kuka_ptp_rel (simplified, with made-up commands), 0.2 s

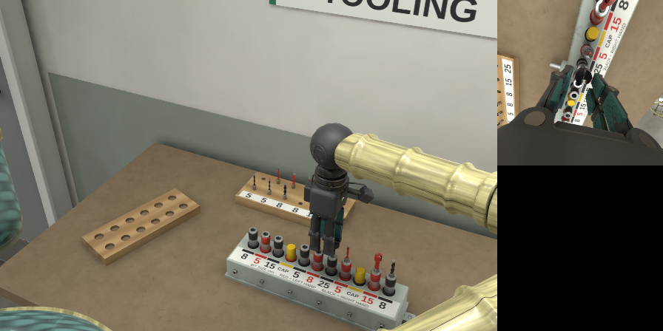R joints 139 71 40 117 -78 -82 -20, 609 -439 150, -1 0 -100, -86 52 1, 35. Torso joints 624. Base. Camera -268 -241 942, 83 -4 -56, -5 -100 -2

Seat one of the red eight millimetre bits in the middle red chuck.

PTP_REL {A1 2.26, A2 -0.29, A3 0.59, A4 -0.47, A5 1.88, A6 -2.24, A7 -0.36}
